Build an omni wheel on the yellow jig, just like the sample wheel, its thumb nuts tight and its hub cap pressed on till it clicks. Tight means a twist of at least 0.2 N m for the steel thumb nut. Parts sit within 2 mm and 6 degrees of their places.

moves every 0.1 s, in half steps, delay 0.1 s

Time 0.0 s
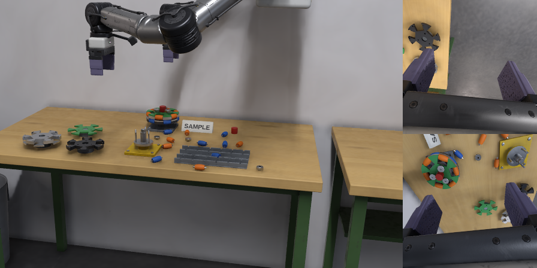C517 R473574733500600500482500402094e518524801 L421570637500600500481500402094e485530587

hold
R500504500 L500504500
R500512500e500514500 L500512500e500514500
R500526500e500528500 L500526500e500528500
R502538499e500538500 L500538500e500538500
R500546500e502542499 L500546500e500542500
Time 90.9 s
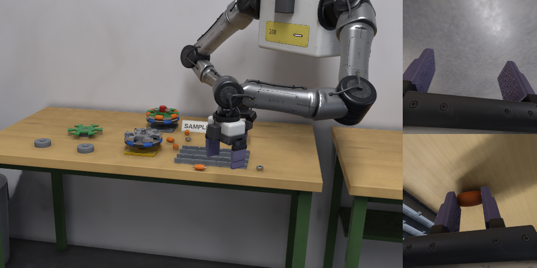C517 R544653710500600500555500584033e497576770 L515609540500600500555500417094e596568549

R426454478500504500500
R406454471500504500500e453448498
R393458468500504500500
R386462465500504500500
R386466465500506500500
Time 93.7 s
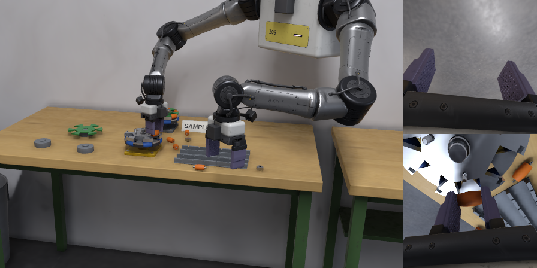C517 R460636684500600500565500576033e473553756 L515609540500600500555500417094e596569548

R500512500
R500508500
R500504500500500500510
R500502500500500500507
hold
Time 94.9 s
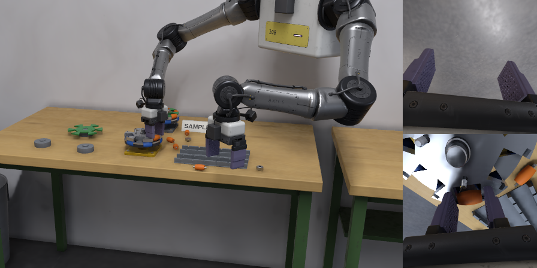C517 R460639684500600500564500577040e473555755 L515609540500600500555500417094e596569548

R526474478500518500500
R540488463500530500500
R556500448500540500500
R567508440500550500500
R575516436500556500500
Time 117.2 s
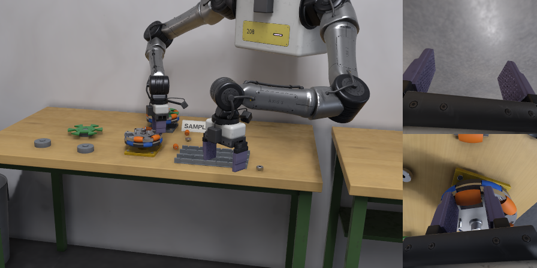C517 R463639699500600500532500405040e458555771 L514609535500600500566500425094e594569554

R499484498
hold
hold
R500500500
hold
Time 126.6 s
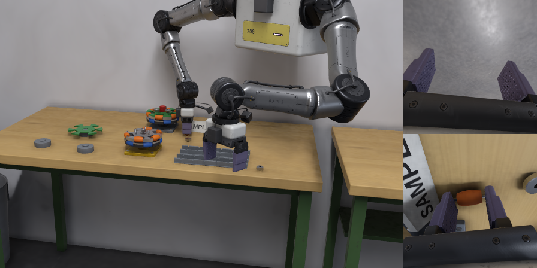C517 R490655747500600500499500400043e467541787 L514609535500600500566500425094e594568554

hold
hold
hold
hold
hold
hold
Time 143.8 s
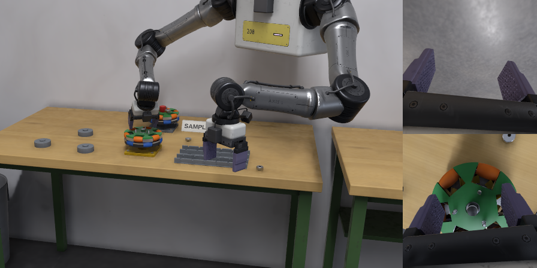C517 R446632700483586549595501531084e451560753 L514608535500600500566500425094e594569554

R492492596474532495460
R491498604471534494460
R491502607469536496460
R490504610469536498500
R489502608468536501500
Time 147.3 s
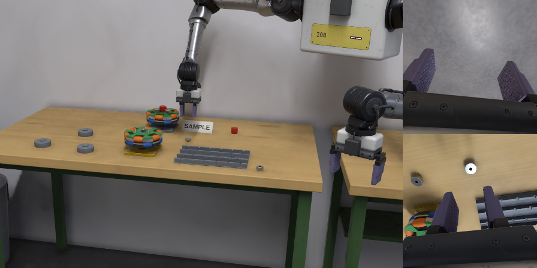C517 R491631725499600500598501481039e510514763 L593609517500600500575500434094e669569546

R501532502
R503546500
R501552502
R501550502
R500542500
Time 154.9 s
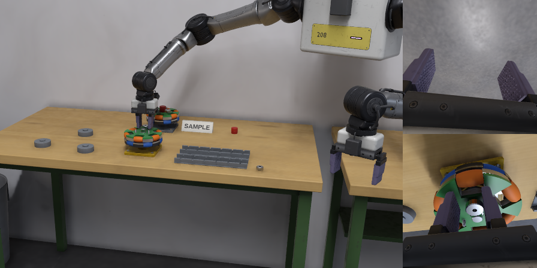C517 R449637704500600500598500481035e502544744 L593609517500600500575500434094e669569546

R498498454
R516498478
R523498528
R518500557
R501502544
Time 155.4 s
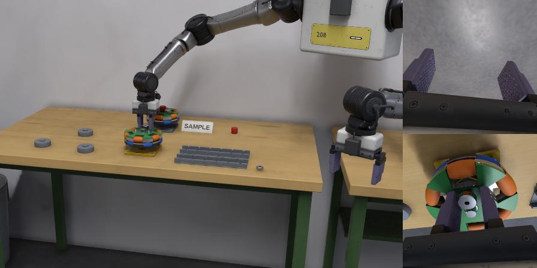C517 R450637702499600500598501481031e502544744 L593608517500600500575500434094e669569546

R482502516
R477500472
R479498446
R494496452
R514496482
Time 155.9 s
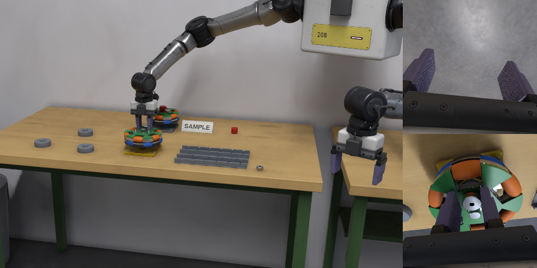C517 R448637699501600500598499481031e502546742 L594609517500600500575500434094e669569546

R520498527
R516500555
R501502544
R482502516
R477500472
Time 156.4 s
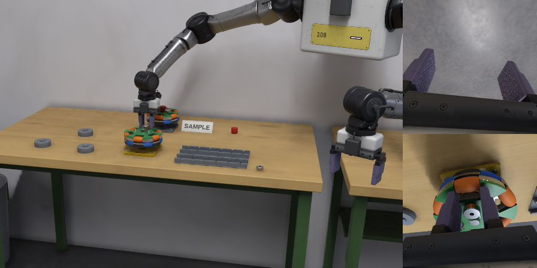C517 R450637706500600500598500481030e503543746 L593609517500600500575500434094e669569546

R481498444
R494496452
R512496483
R520498527
R518502557
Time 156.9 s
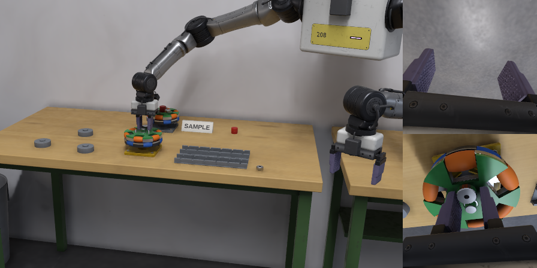C517 R449637698499600500598501481031e502546742 L593608517500600500575500434094e669569546

R500502547
R483502518
R476500471
R481498442e487518462
R494496452
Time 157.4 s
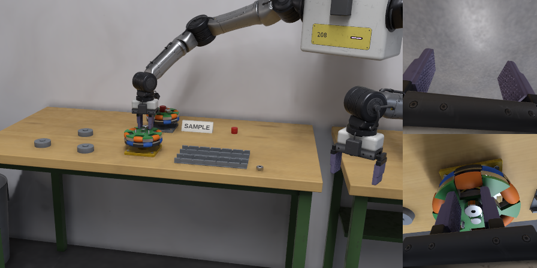C517 R449637702500600500598500481031e503545744 L594609517500600500575500434094e669569546

R511494482
R523500528
R518502557
R502502546
R483502518
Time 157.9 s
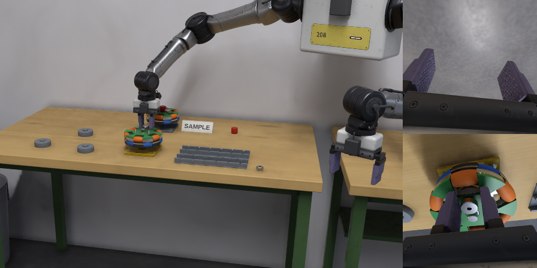C517 R451637705499600500598501481030e503543745 L593609517500600500575500434094e669569546

R476500471
R481498444
R494498452
R511496482
R523500528
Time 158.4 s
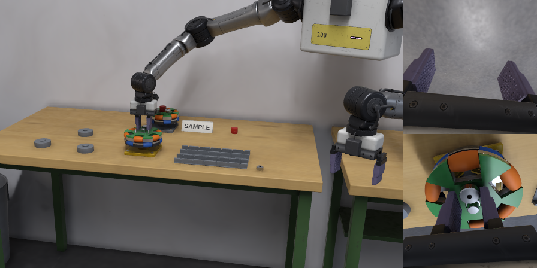C517 R448637697500600500598500481030e502546741 L593608517500600500575500434094e669569546

R518502557
R502502546
R483502518
R477500472
R481498444
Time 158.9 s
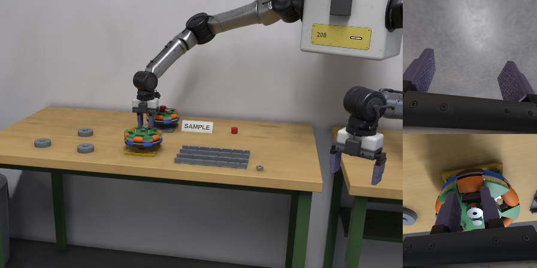C517 R449637705501600500598499481032e503543745 L593609517500600500575500434094e669569546

R494498452
R513496480
R521498524
R516502555
R500502547
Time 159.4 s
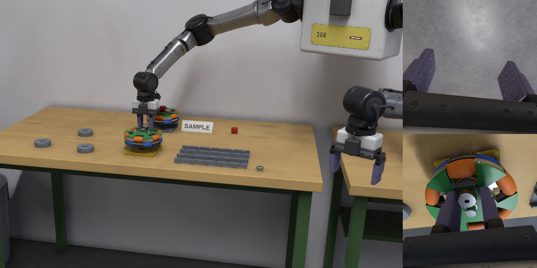C517 R450637702499600500598501481031e502545744 L593608517500600500575500434094e669569546

R483502518
R476500471
R480498443
R494496452
R512496483
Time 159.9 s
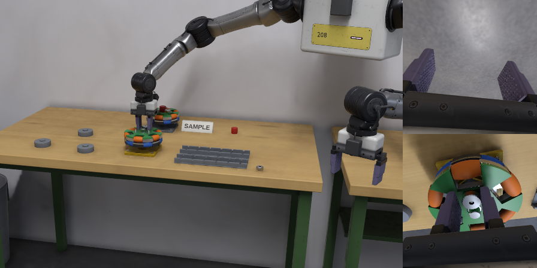C517 R448637699501600500598499481031e502546742 L594609517500600500575500434094e669569546

R522498529
R518502557
R502502546
R483502518
R477500472e488514471
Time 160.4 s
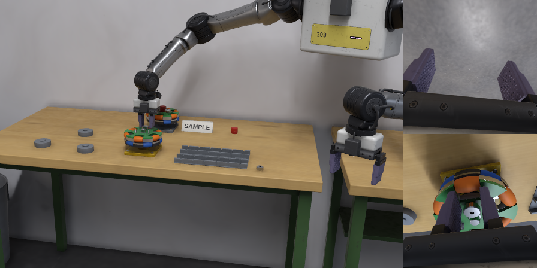C517 R450637706500600500598500481030e503543746 L593609517500600500575500434094e669569546

R480498443
R494496452
R511496482
R522500529
R518502554
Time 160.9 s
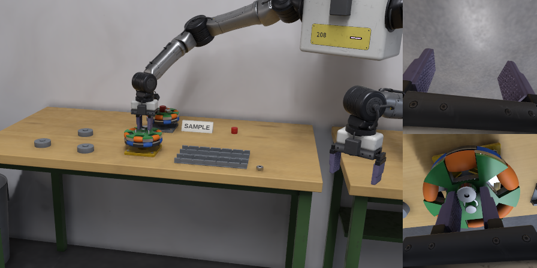C517 R450637698500600500598500481031e502545742 L593608517500600500575500434094e669569546

R508502537
R495502506
R491500492
hold
hold
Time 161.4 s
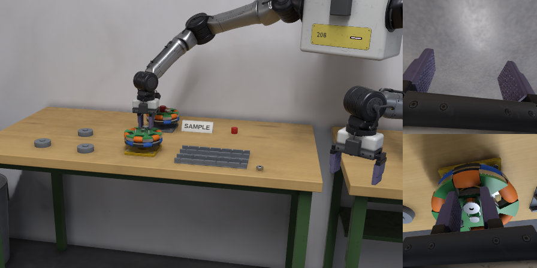C517 R450637704500600500598500481030e503543745 L593608517500600500575500434094e669569546

hold
R494502509
R488502511
R485502484
R482500456
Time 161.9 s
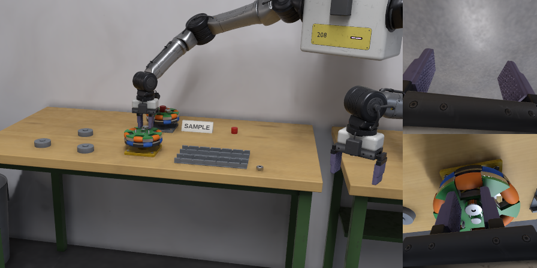C517 R449637704501600500598499481032e503544745 L594609517500600500575500434094e669569546

R496498455
R513496480
R520500527
R516502558
R501502544
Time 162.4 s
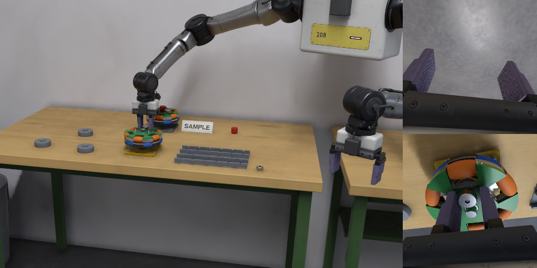C517 R450637702499600500598501481031e502545744 L593608517500600500575500434094e669569546

R483502518
R478500474
R481498444
R492496446
R511496472
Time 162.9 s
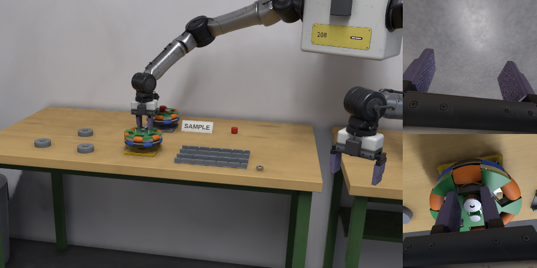C517 R449638700501600500598499481031e502546742 L593609518500600500575500434094e669569546

R520498523
R516502555500498500500
R506502541500478497500
R491502512502456499500
R485500494500446500500
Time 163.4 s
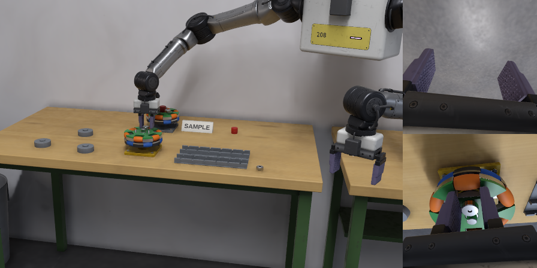C517 R450637705500600500600500493030e503543746 L593609517500600500575500434094e669569546

R488500494500446500500
R494500499502446499500
R496500501502450499479
R496500498500468500500
hold
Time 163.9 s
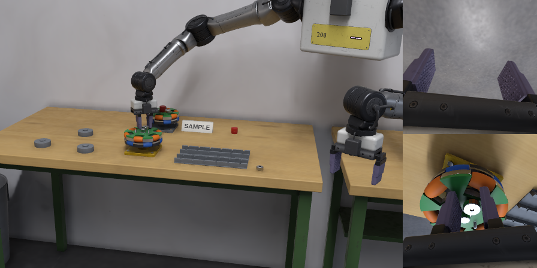C517 R448637704500600500591500540029e502545744 L593609517500600500575500434094e669569546

hold
hold
hold
R500500500498516501500
R502498499498530501500e494492499
R500500500500498500500e500500500
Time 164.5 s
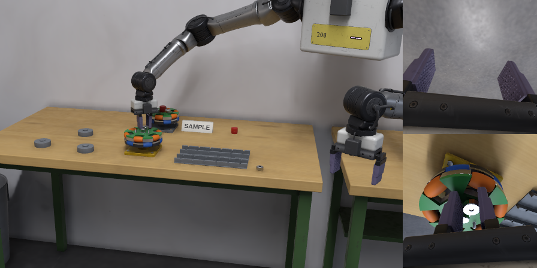C517 R448637704500600500593500536025e503545744 L593609517500600500575500434094e669569546

R497500500
hold
hold
hold
R500500500501514502500
R503498500501530502500
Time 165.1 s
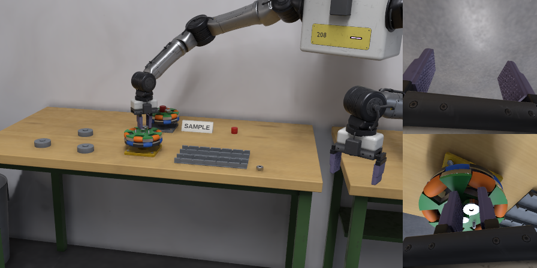C517 R448637704501600500592500540025e503545744 L593609517500600500575500434094e669569546

R503498500501540502500
R503498500500540500500
R503500500500540500500
R503500500500540500500
R503500500498538501500
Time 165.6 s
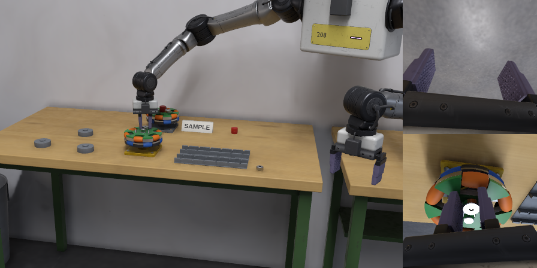C517 R449637704500600501600500509025e503545745 L593609517500600500575500434094e669569546

R502498499498536501500
R502498499500536500500
R502498499500538500500
R502498499500540500500
R502498499500540500500
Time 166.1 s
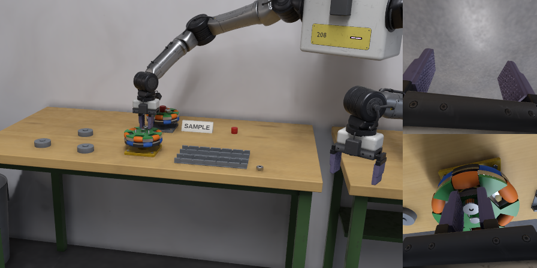C517 R450637704500600500597500475023e503545745 L593609517500600500575500434094e669569546

R503498498500542500500
R502498499500540500510
R502498499500526500509
hold
hold
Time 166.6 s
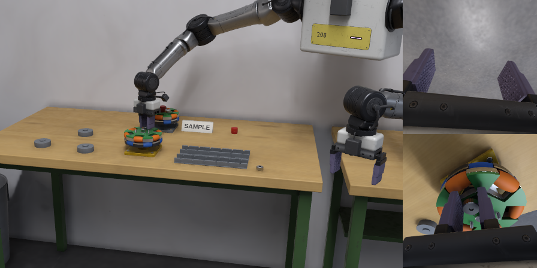C517 R451637703500600501585500447024e503545746 L593609517500600500575500434094e669569546

hold
hold
hold
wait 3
R501502502
hold
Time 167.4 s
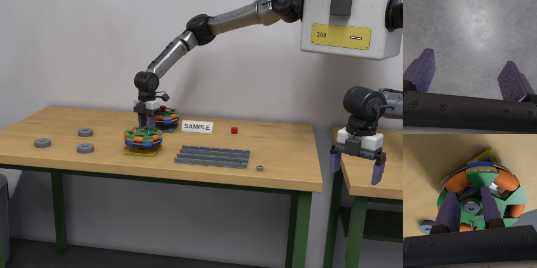C517 R451637703500600501584500445032e503544746 L593609517500600500575500434094e669569546

hold
hold
R501482502
R503468508500500500507
R507466532500502500500
R516478558500506500500
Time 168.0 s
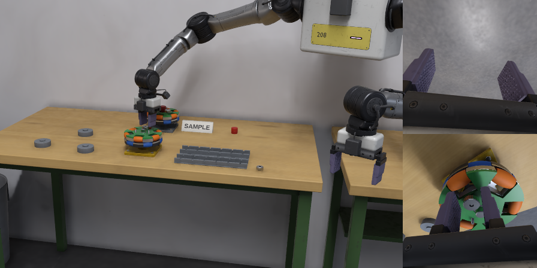C517 R451634704500600501584500445032e503542748 L593609517500600500575500434094e669569546

R523502580500510500500
R526528588500512500500
R522548576500510500500
R516556558500510500500
R510550537500508500500
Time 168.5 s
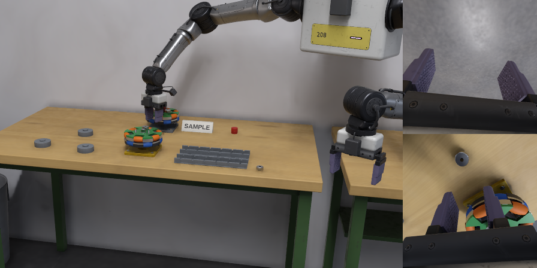C517 R457637724500600501579501438039e506534756 L593609517500600500575500434094e669569546

R508540524500504500500
R504524512500502500500
R501508504
hold
hold
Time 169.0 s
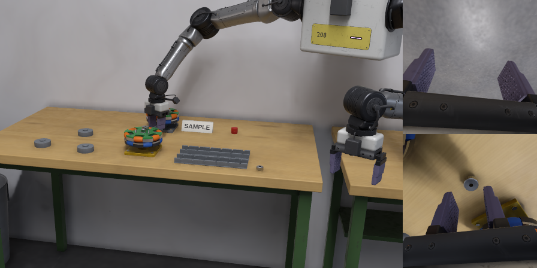C517 R458646730500600500576500435039e507539755 L593609517500600500575500434094e669569546

R502520499
R502540499
R502546496
R500538497e498530481
R500530500
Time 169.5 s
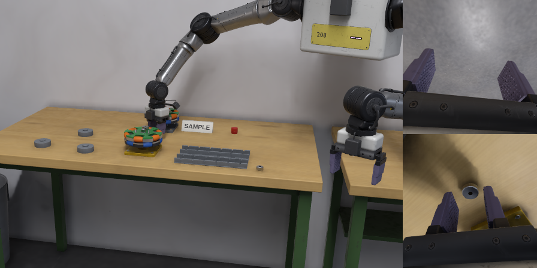C517 R459652730500600500576500435039e508545753 L593609517500600500575500434094e669569546

R498522501
hold
R502504499
hold
R500500500500500500471
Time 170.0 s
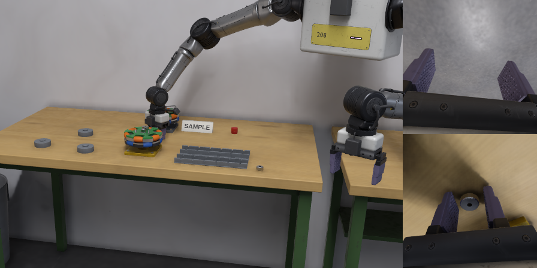C517 R459657730500600501576501435039e508549750 L593609517500600500575500434094e669569546

hold
hold
hold
hold
hold
hold
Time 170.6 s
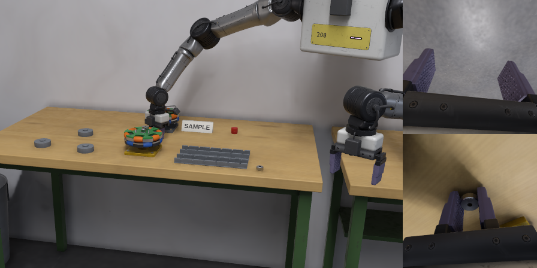C517 R459657730500600501576501435024e508549750 L593609517500600500575500434094e669569546

hold
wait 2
R499482498
R498464497
R493444490500506500500
R490432480500512500500
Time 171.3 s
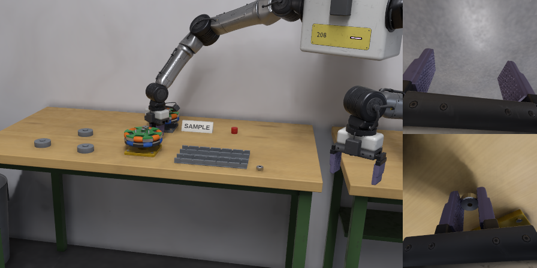C517 R458652729500600501576501434023e507545752 L593609517500600500575500434094e669569546

R483422460500522500500
R474422442499530498500
R465432426499532498500
R459448416500532500500
R459468408500532500500
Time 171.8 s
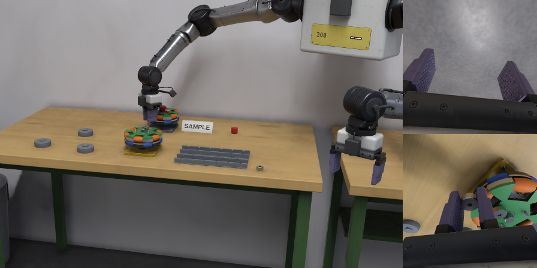C517 R452632715500600500557500418023e505536753 L593609517500600500575500434094e669569546

R460486410498530501500
R466500425498526501500
R474510442500520500500
R480514457500514500500
R486514471500510500500
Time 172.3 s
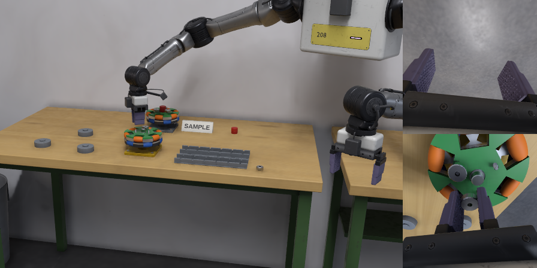C517 R442631694500600500536500407023e501547739 L593609517500600500575500434094e669569546

R492508486
hold
hold
hold
R500502500
R500506500
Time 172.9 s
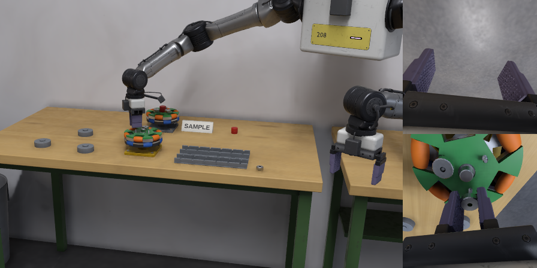C517 R441632691500600500533500406023e500550735 L593609517500600500575500434094e669569546

R500510500
R500512500
R500512500
R500510500
R500510500
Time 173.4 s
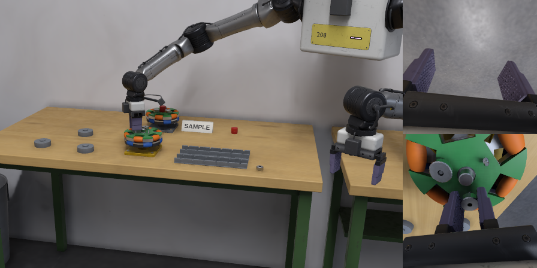C517 R441635691500600500533500406023e500551733 L593609517500600500575500434094e669569546

R500512500
R500508500
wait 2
R500504500500500500510
R499504498500500500507
R485504486
R476504478
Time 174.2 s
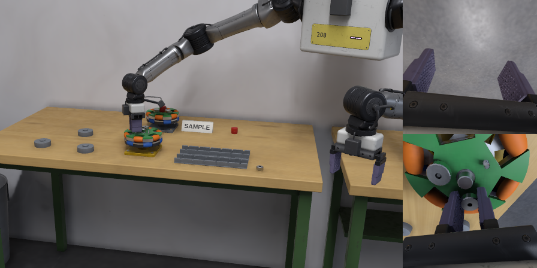C517 R441637691500600500533500406023e500553732 L593609517500600500575500434094e669569546

R500504487500502503500e498496497
R540500507
R540502520
R510502523
R465498506499500498500
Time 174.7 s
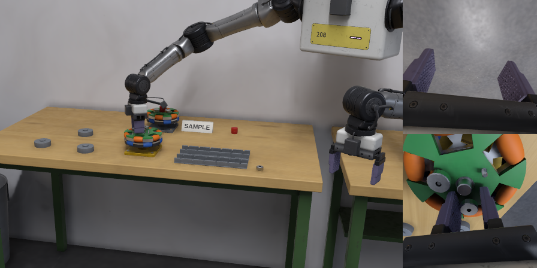C517 R444637692499600500533501405030e501551735 L593609517500600500575500434094e669569546

R444498489
R460498480
R493496480
R532500493
R555502514
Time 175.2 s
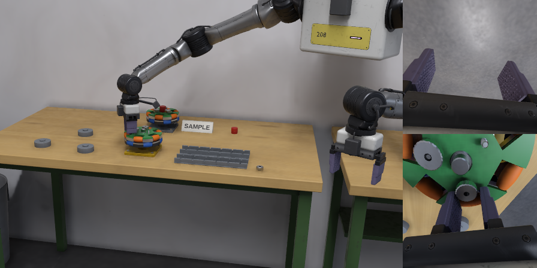C517 R436637689500600500532500405030e499554727 L593609517500600500575500434094e669568546

R543502520
R508502521
R465500506
R443498488
R460496480
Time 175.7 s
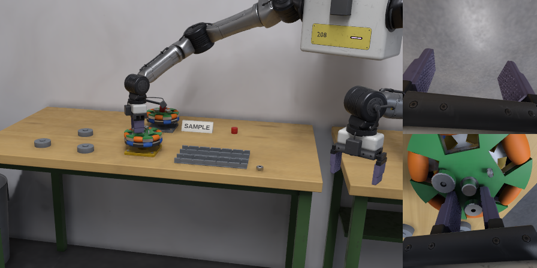C517 R441638692500600499533499406031e500552733 L594609517500600500575500434094e669568546

R493496480
R534500495
R555502514
R543502520
R507502522
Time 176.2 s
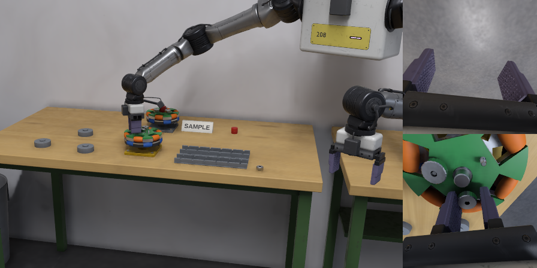C517 R442637691499600500533500405031e500552733 L593609517500600500575500434094e669568546

R465500506
R443500488
R460498480
R493496478
R532500493e500484527
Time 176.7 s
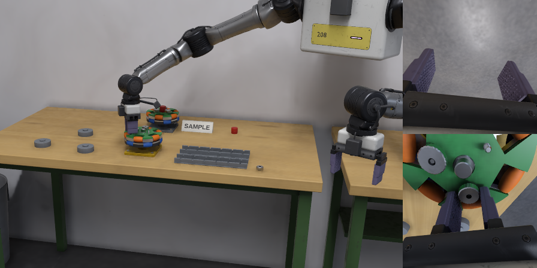C517 R436637690500600500533500405030e500555727 L593608517500600500575500434094e669568546

R557502512
R541502522
R507502522
R465500506
R443498488
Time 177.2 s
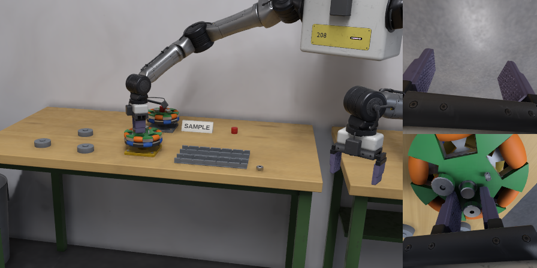C517 R443637693500600500533500405031e501551735 L593609517500600500575500434094e669569546

R459498478
R493498478
R535500494
R557502512
R543502520
